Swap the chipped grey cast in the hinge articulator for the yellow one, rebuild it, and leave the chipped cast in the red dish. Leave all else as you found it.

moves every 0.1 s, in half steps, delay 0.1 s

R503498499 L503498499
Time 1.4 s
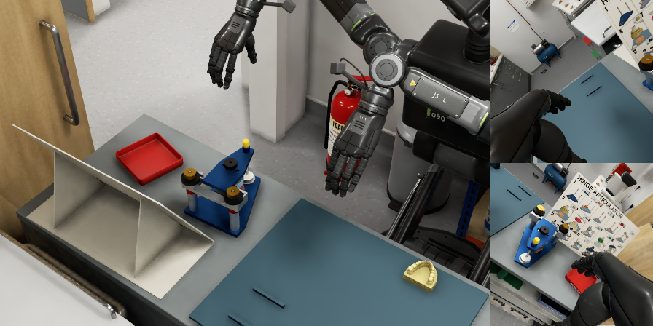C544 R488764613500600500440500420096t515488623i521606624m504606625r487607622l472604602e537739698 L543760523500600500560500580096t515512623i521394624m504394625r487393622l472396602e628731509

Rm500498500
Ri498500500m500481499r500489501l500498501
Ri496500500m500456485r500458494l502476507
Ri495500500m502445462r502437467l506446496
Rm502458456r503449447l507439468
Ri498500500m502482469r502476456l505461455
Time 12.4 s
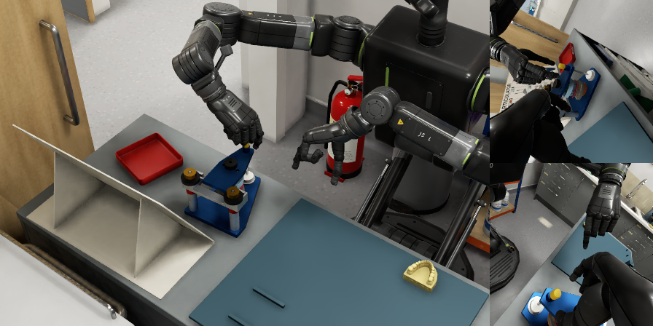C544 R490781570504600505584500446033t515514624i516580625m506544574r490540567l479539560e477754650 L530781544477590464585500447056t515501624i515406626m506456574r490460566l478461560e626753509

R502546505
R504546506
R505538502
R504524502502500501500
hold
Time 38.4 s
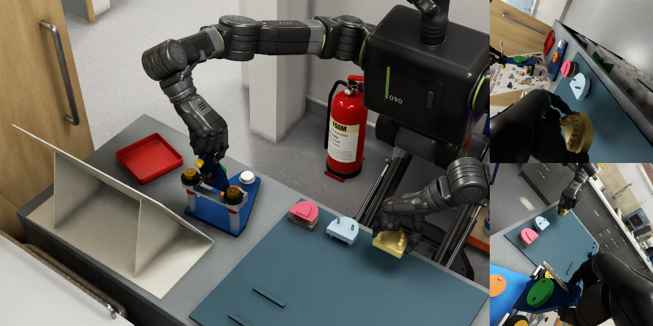C544 R471763540490599486584500446020t515522624i514569625m506545563r490543556l478542551e488743619 L563798510475591467580500441041t515492624i516417625m506456564r490459557l478459551e669763508

L396496564499496502500
L398496564r500498499l500499500
L397496566
L398496564499498502500
L397498566e381482513
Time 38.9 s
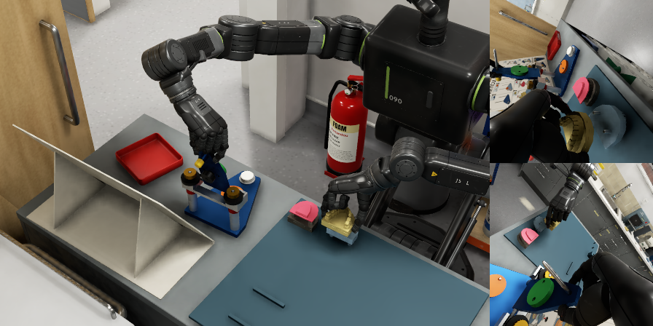C544 R471763541491599486584500446020t515522624i514569625m506545563r490543556l478542551e488743619 L537798526476591466582500442041t515492624i516417625m506455563r490457556l478458551e641760505

L398498563500498500500e386480522
L398496564500498500500
L398496563499496502500
L398498564
L398498563499498502500
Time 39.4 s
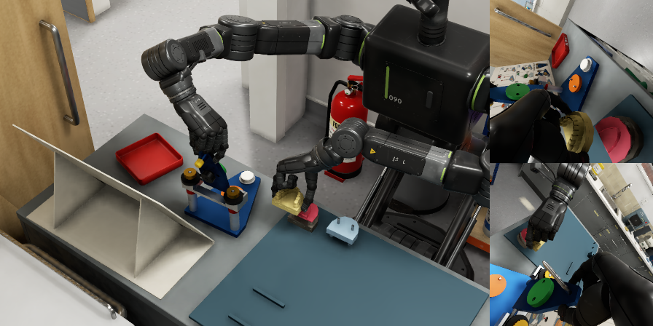C544 R471763541491599486584500446020t515522624i514569625m506545563r490543556l478542551e488743620 L510798542477591465583500444041t515492624i516417625m506455563r490457556l478458551e612756513

Rt501524494 L398498563499498502500e397498562
L404502560499498502500e405498568
L411506555499498502500e415502570
L425516546
L446530533499498502500
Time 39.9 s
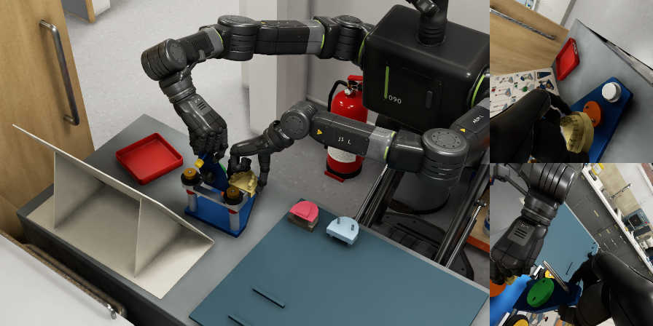C544 R471763541491599486584500446020t514523624i514570625m506545563r490543556l478542551e488743620 L486800556478591465584499446041t515492624i516417625m506455563r490457556l478458551e589757530

L470536518
L489532506
L497522501
L502510501
hold
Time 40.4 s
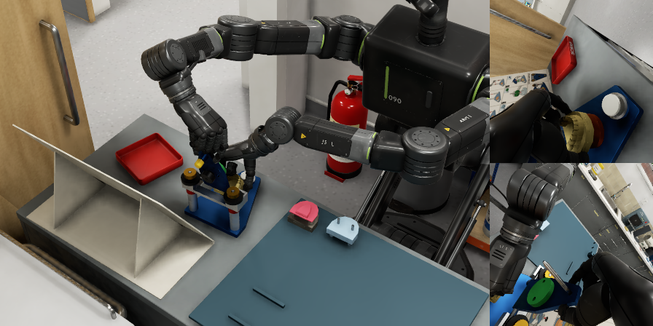C544 R471763541491599486584500446020t514523624i514570625m506545563r490543556l478542551e488743619 L482807559478591464584500446041t515492624i516417625m506455563r490457556l478458551e585761533

hold
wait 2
L504496500
L505496498
hold
hold
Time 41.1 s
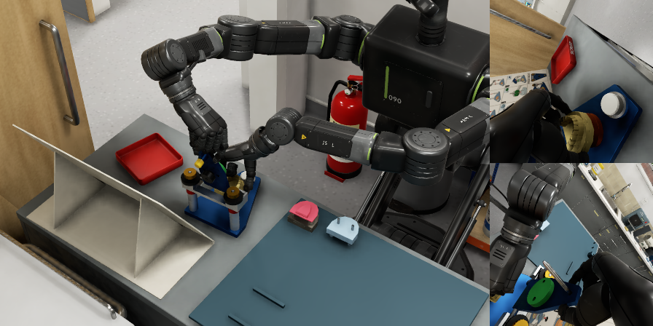C544 R471763541491599486584500446020t514523624i514570625m506545563r490543556l478542551e488743620 L482807558477591464584500446041t515492624i516417625m506455563r490457556l478458551e585761533

hold
L502498501503500499500
L501500503505500498500
L501502503
L502506501503500499500
L502508501
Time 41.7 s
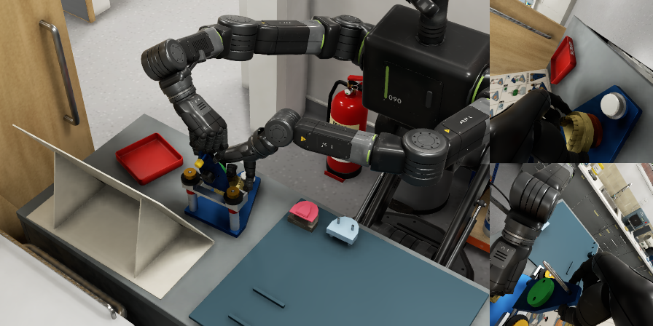C544 R471763541491599486584500446020t514523624i514570625m506545563r490543556l478542551e488743620 L482808559479592467584500446041t515492624i516417625m506455563r490457556l478458551e585762533

L504508502
L504508502
L504508500
L502506501
hold
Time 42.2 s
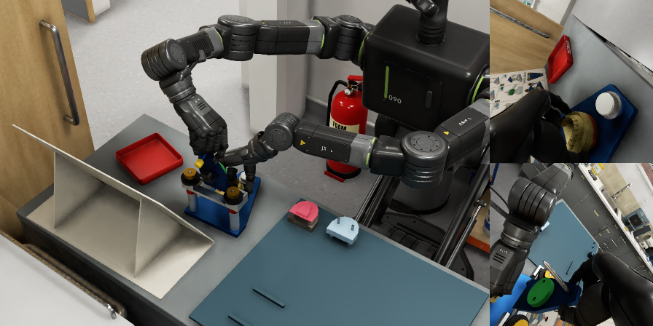C544 R471763541491599486584500446020t514523624i514570625m506545563r490543556l478542551e488743620 L482810559479592467584500446041t515492624i516417625m506455563r490457556l478458551e585764533

hold
R504496502 L503496499
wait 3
L504498502
hold
Lt501490500i500510500
Lt500499500i500501500
Lt500501500i500499500
Lt500501500i500499500
L503494499t500502500i500498500
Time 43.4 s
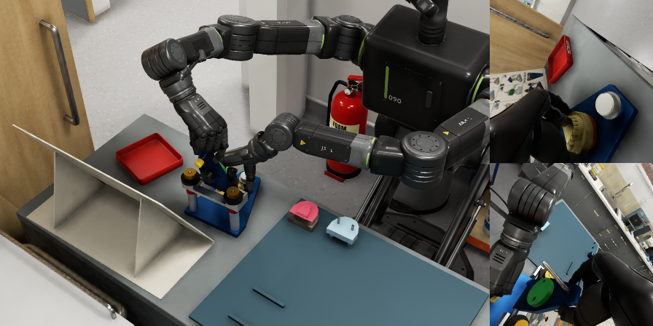C544 R471763541491599486584500446019t514523624i514570625m506545563r490543556l478542551e488743620 L482810559479592467584500446044t515494624i515415625m506455563r490457556l478458551e585764533

L503490499t500502500i500498500
L505482502t500505500i500493500m500501504r500501502l500501501
L509468510t500503500i500494500m500500506r500502506l501502505
L517452516i500496500m500500506r500501504l500501503
L528440516m500500506r500503504l501502505
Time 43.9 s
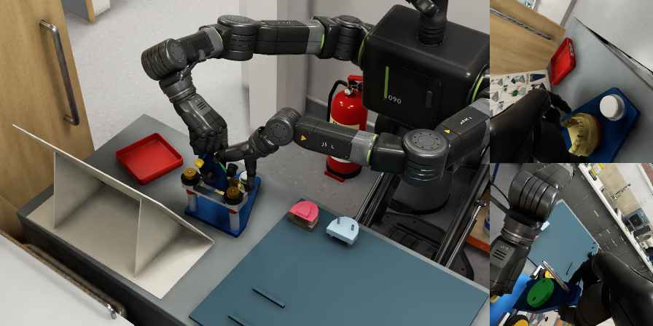C544 R471763541491599486584500446019t514523624i514570625m506545563r490543556l478542551e488743620 L483805560479592467584500446051t515498624i515408626m506455569r490458560l478460555e585761533

L545438511500502500500m500501505r500502504l500501504
L564446499m500501504
L580462482499502502500e559474449
L594478469499502502500r500500502l501500501e577480440
L607488460499504502500l501500501
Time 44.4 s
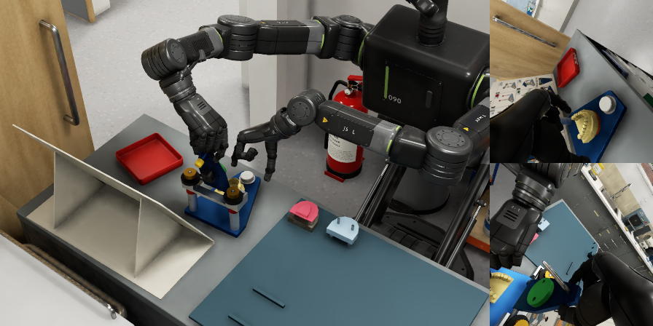C544 R471763541491599486584500446019t514523624i514570625m506545563r490543556l478542551e488743620 L499793559477591466584501445051t515498624i515408626m506457574r490461564l478461559e598753522

L611494457r500499501
L606498457500504500500r500499501
L596504461
L580510463498502499500e580506467
L558522467
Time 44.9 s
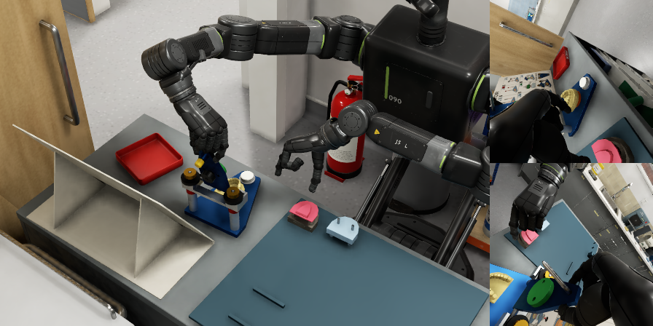C544 R471763541491599486584500446020t514523624i514570625m506545563r490543556l478542551e488743620 L523794548475591466582502443051t515498624i515408626m506457574r490460566l479461559e621755510

L534530471500502500500
Rt503523493 L513534480
L501526487
hold
L501502498
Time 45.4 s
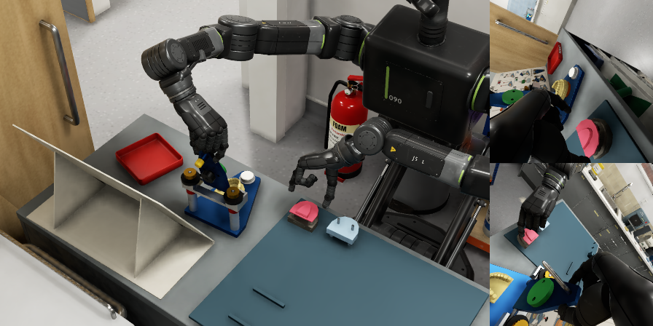C544 R471763541491599486584500446019t515523624i514570625m506545563r490543556l478542551e488743620 L527800544474591467581502442051t515498624i515408626m506457574r490460566l479461559e626759508

hold
hold
L502508496
L498520490499498502500
L496530485
L494532484
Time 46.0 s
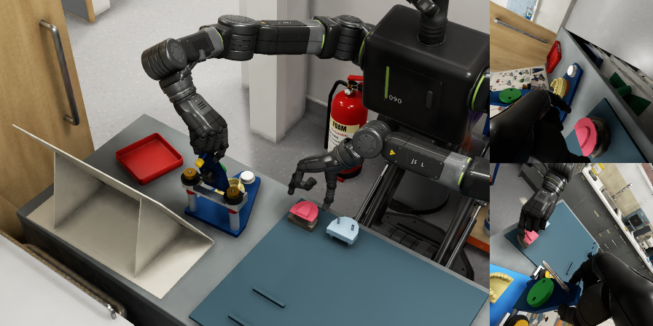C544 R471763541491599486584500446019t515523624i514570625m506545563r490543556l478542551e488743620 L526803542474591466582502443051t515498624i515408626m506457574r490460566l479461559e627761507

L497528488
L497520492
L499510497
hold
hold
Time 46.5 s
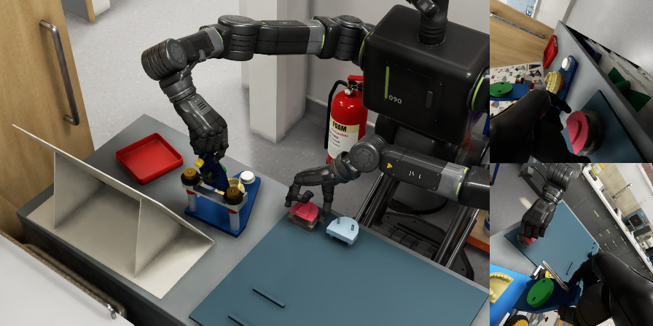C544 R471763541491599486584500446020t515523624i514570625m506545563r490543556l478542551e488743620 L525809540474590466582502443051t515498624i515408626m506457574r490460566l479461559e626764507

hold
Lt500496500i500504500
hold
Lt500496500i500504500
Lt500496500i500504500
Lt500496500i500504500
Lt500496500i500504500
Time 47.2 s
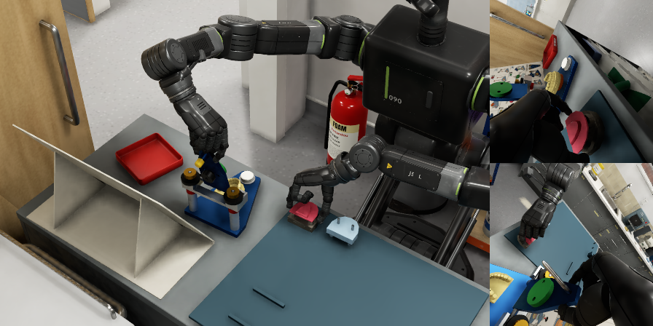C544 R471763541491599486584500446020t515523624i514570625m506545563r490543556l478542551e488743620 L525809540474590466582502443042t515493624i515415626m506457574r490460566l479461559e626764507

Lt500496500i500505500
hold
Lt500499500i500501500
Lt500495500i500505500m500500498r500500498l500500499
L503492499m500500497r500500497l500500497
L503480499t500494500i500506500m500500497
L497468503m500500497r500500497
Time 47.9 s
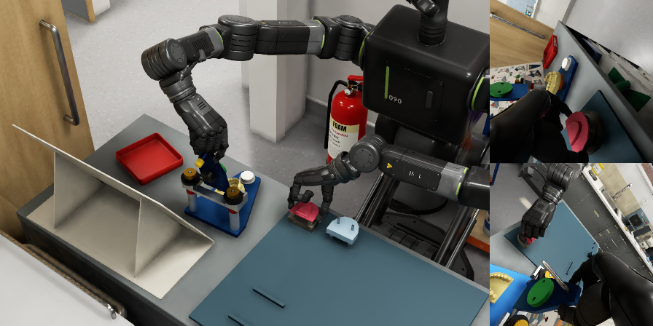C544 R471763541491599486584500446020t515523624i514570625m506545563r490543556l478542551e488743620 L525808540474590466582502443038t515491625i515418626m506457571r490460563l479461557e626764507

L488462508t501494500m500500497r500500497l500500498
L469462515m500500497l500499498e464476513
L450470524500498500500e445478520
Rt501523493 L432476531m500499498r500499498l500499498e425482531
L415482539500498500500e413488540
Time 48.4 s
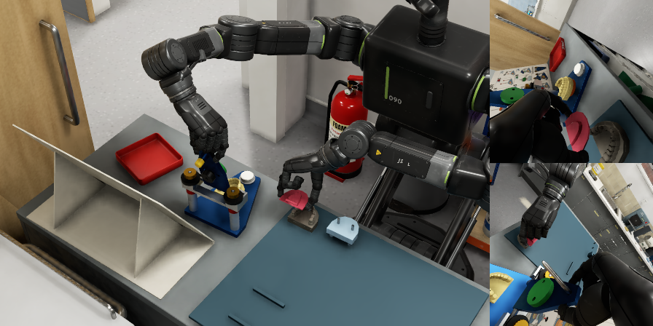C544 R471763541491599486584500446020t515523624i514570625m506545563r490543556l478542551e488743620 L515800544475591466583502444038t515490625i515418626m506456567r490460560l478460554e616758511

L407484542e407494549
L405486543499498502500e408496556
L407488542e414496561
L415492539499498502500
L431500533499498502500
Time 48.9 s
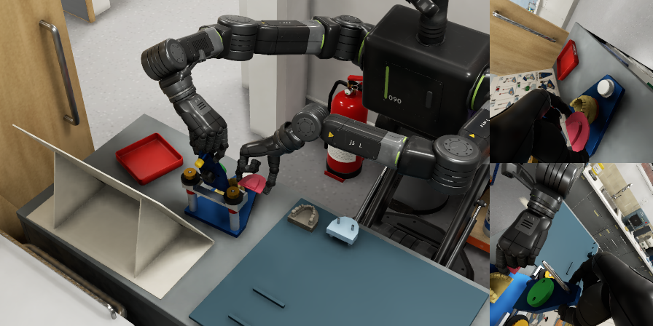C544 R471763541491599486584500446019t515523624i514570625m506545563r490543556l478542551e488743620 L491797554476591466583501445039t515490625i515418626m506456567r490459559l478459553e594757525

L445510526499498502500
L462516516t499494500r499499500
L482520507
L495516502
L502508501
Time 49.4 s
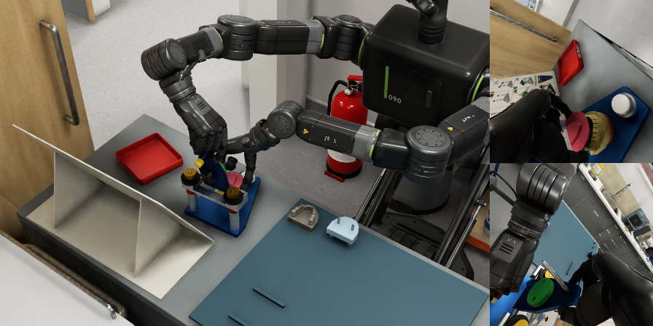C544 R471763541491599486584500446019t515523624i514570625m506545563r490543556l478542551e488743620 L482801558476591465584502446039t514490625i515418626m506456567r490458559l478459553e586760532

hold
L504498502
hold
L504498500502500501500
L503498499510500498500
L503500497518500495500
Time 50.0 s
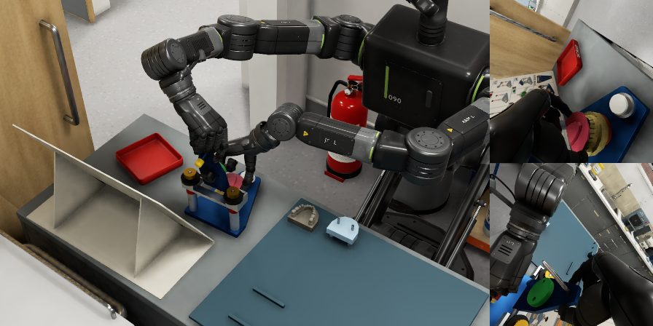C544 R471763541491599486584500446019t515523624i514570625m506545563r490543556l478542551e488743620 L482802558476591467584503446039t514490625i515418626m506456567r490458559l478459553e586761532

L503502499
L503504499505500498500
L502504501
L504504502
L504504502
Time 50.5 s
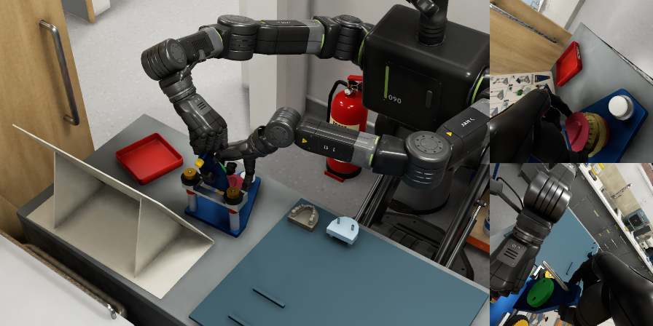C544 R471763541491599486584500446019t515523624i514570625m506545563r490543556l478542551e488743620 L482804558478594473584504446039t514490625i515418626m506456567r490458559l478459553e586763532

L504504500
L503502499
hold
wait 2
Lt500497500i500503500
L504498502499500502500t501500500i500501500
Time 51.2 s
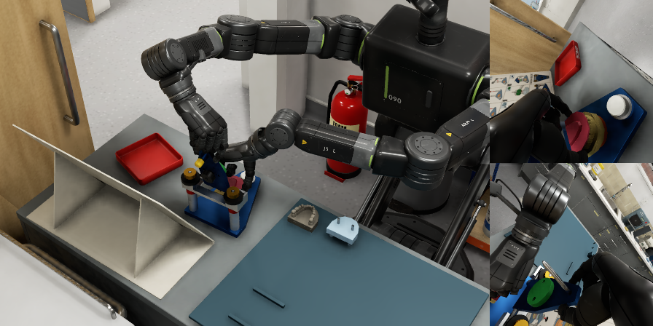C544 R471763541491599486584500446019t515523624i514570625m506545563r490543556l478542551e488743620 L482805558478594473584504446039t514490625i515417626m506456567r490458559l478459553e586763532

Lt500501500i500499500
L504496500500500500500t500502500i500498500
L503492499t500502500i500497500
L504486502t500503500i500497500
L508472508t500508500i500491500m500501503r500500502l500500502
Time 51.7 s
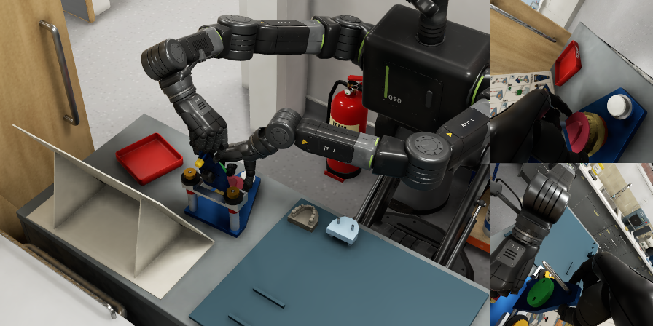C544 R471763541491599486584500446019t515523624i514570625m506545563r490543556l478542551e488743620 L482804558478594473584504446043t514493625i515414626m506456567r490458559l478459553e586763532

L513458510t500508500i500491500m500501505r500501505
L523442512t501506500m500500505e511464494
L537438510m500500504r500502503l500500502e519456486
L557446499m500500503r500500502e538466468
L574462486497500501500r500500502e552478455
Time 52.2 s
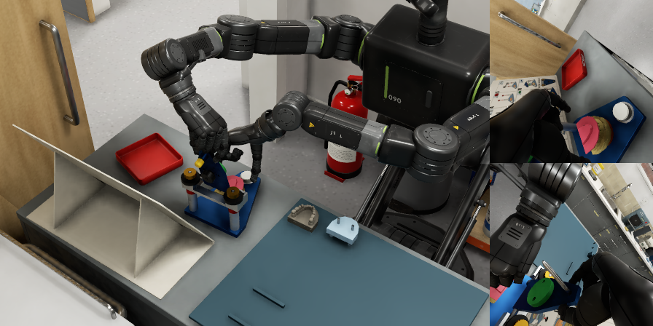C544 R471763541491599486584500446019t515523624i514570625m506545563r490543556l478542551e488743620 L489791560478594473584504446055t515501625i515405626m506456573r490460564l478459556e591755528

L589484471496502500500l501500502e568490445
L600498461e581496439
L606508457496502498500
L607510455l500501501
L607510455496502500500
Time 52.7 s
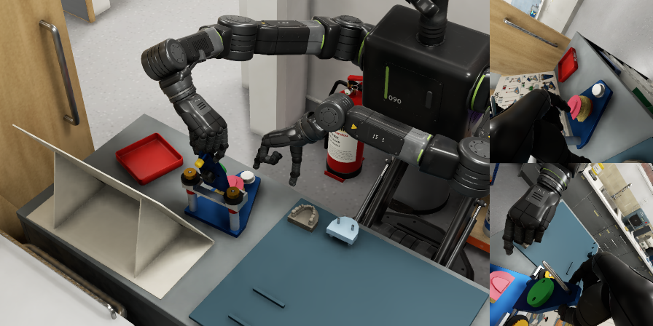C544 R471763541491599486584500446019t515523624i514570625m506545563r490543556l478542551e488743620 L513790551477592470583503445055t515501625i515405626m506456574r490460566l478460558e612754514

L608512453
L610512454496502498500l501501501e607510466
L608512453496502498500e610508474
L601512455496502500500
L590518459496502498500
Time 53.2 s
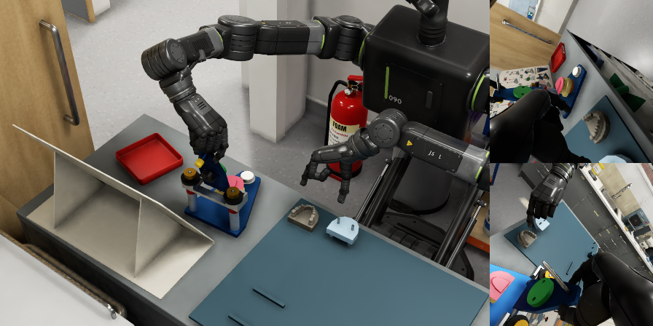C544 R471763541491599486584500446019t515523624i514570625m506545563r490543556l478542551e488743620 L539794539475591467582502443055t515501625i515405626m506456574r490460566l479461560e639757506

L569526462
L545534467498500499500
R502498501 L522536475
L505532483
L499518493
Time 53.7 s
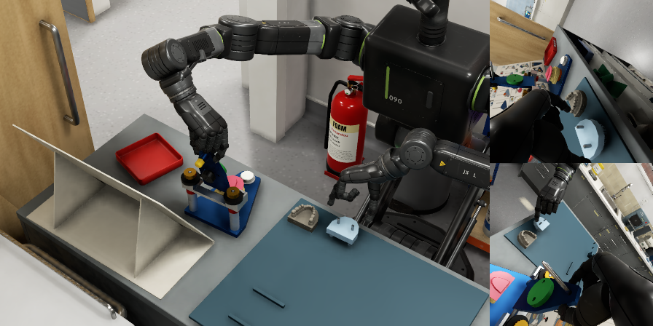C544 R471763541491599486584500446020t514523624i514570625m506545563r490543556l478542551e488743619 L549801531475591465582500443055t515501625i515405626m506456574r490460566l479461560e652763505

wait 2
L502498501
hold
L499504497
L496514494
L493524490
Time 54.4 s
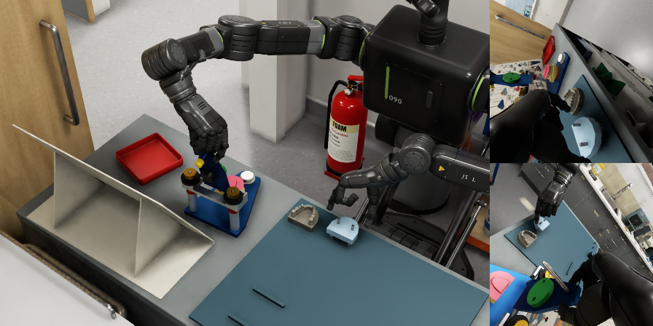C544 R471763541491599486584500446020t514523624i514570625m506545563r490543556l478542551e488743619 L549803531476591465582500443055t515501625i515405626m506456574r490460566l479461560e651764505

L492532488
L493532490
L495524491
L498514495e493500501
hold
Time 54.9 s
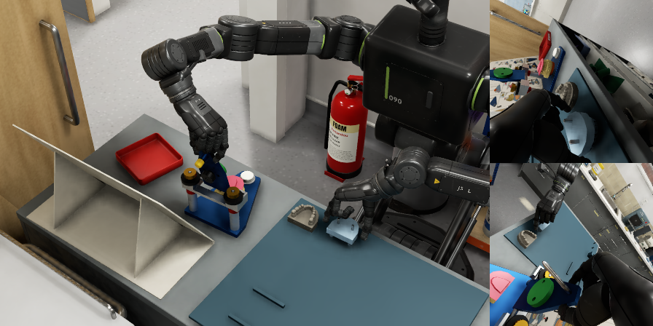C544 R471763541491599486584500446020t514523624i514570625m506545563r490543556l478542551e488743619 L547810528476591466582500443055t515501625i515405626m506456574r490460566l479461560e650768504

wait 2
L502498501
Lt500499500i500501500
Lt500496500i500503500
hold
Lt500497500i501503500
Lt500497500i501503500
Lt500497500i500503500
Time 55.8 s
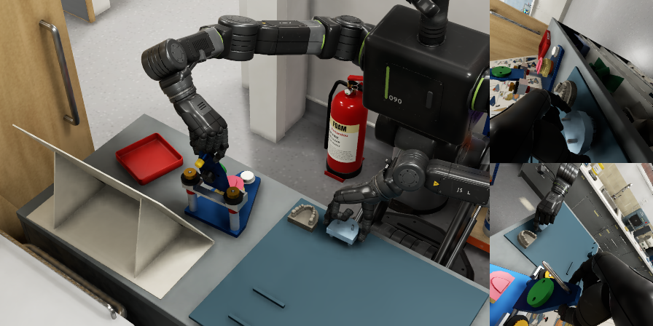C544 R471763541491599486584500446020t514523624i514570625m506545563r490543556l478542551e488743619 L546811528476591465582500443046t515495625i515411626m506456574r490460566l479461560e650767504

Lt500497500i500503500
Lt500497500i500504500
Lt500497500
Lt500497500i500503500
Lt500497500i500499500
Li500503500
Lt500491500i500510500m500500498r500500498l500500498
Lt501484499i501517499m500500497r500500497l501500497
Lt501484499i501517499m500500497
L502486501t501483498i502517498m500500497r500500497l501499497
L501472503i501518498m500500497r500500497
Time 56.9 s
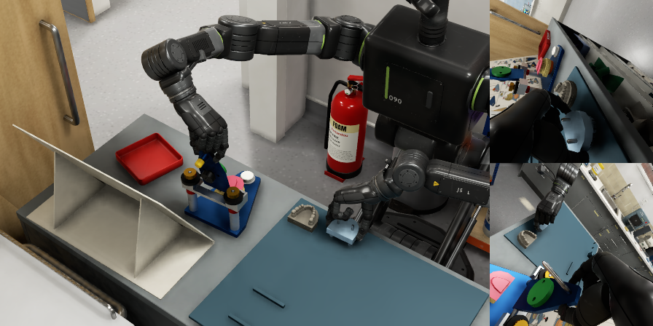C544 R471763541491599486584500446020t514523624i514570625m506545563r490543556l478542551e488743619 L546810528476591465582500443040t515491625i515415626m506456571r490460563l479461557e650767504

L496454505t500483498m500500497l500500498
L485444509i501517499m500500497r500500497l500500498
L463442519
L441450531t501482499m500500497r500499497l500499498
L421462542
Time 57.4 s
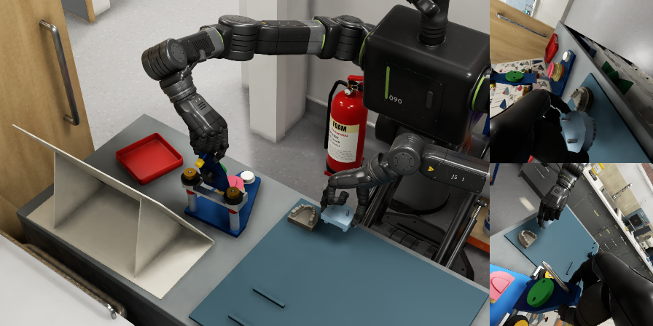C544 R472763541491599486584500446020t514523624i514570625m506545563r490543556l478542551e488743620 L539799531476591466582500443040t515491624i515416626m506456566r490460559l479460553e642761505

L407472549498498499500i501517498m500500497r500499498l500499498e391470520
L402482553
L400482554499498502500
L401484553m500499499r500499499l500499499
L400482550499498502500
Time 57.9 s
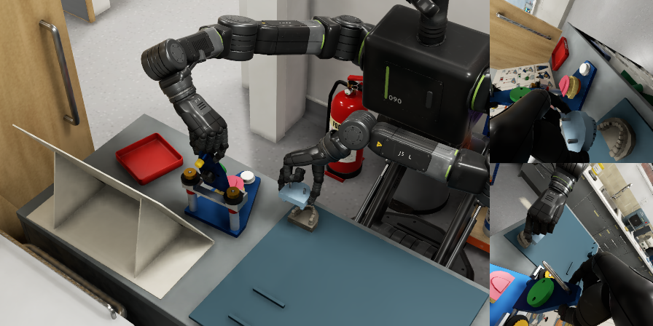C544 R471763541491599486584500446019t514523624i514570625m506545563r490543556l478542551e488743620 L514794543477591465583499444040t515491625i515416625m506456563r490459557l478459551e615756512

L399482552e401488557
L401484551499498502500r499499499e407486564
L409486548e415494565
L421492542499498502500e426500564
L435502535e440504557
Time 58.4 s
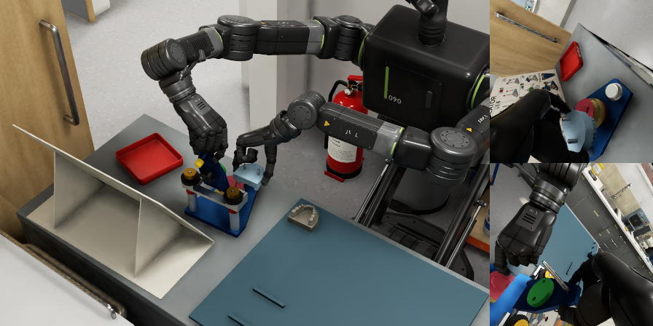C544 R471763541491599486584500446019t514523624i514570625m506545563r490543556l478542551e488743620 L490791556478591464584499445041t515491625i515416625m506455563r489457556l478458551e591754528

L449512526
L472518514
L489520506
L500512500
hold
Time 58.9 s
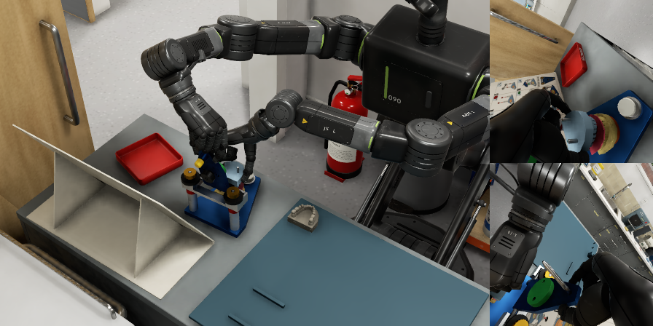C544 R471763541491599486584500446019t514523624i514570625m506545563r490543556l478542551e488743619 L482796559478591464584499446041t515491625i515416625m506455563r489457556l478458551e585756534

hold
hold
L503498499504498502500
L502500496506496501500
L502502496
L503502499
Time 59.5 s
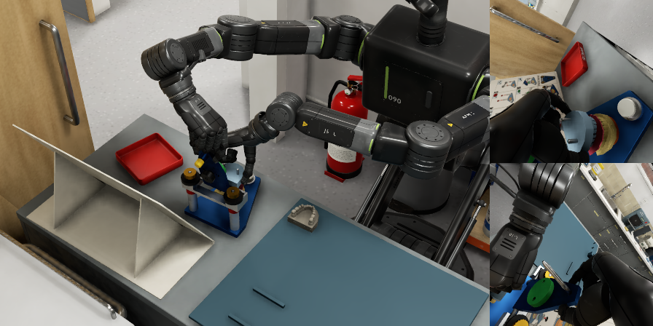C544 R471763541491599486584500446019t514523624i514570625m506545563r490543556l478542551e488743620 L482796559478592466585501447041t515491625i515416625m506455563r489457556l478458551e585757533

L504502502
L504502502
L504504500
hold
L504500500
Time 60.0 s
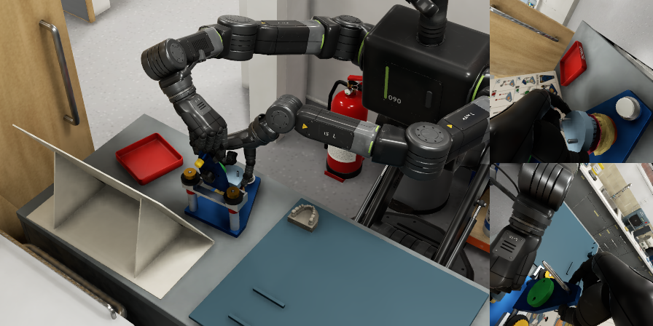C544 R471763541491599486584500446019t514523624i514570625m506545563r490543556l478542551e488743620 L482798559478591466585501447041t515491625i515416625m506455563r489457556l478458551e585758533

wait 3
L502498501t500487499i501513499
Lt500496500i500504500
Lt500501500i500499500
L504496502t500501500i500499500
L504492502t500502500i500498500
L504486502t500502500i500498500
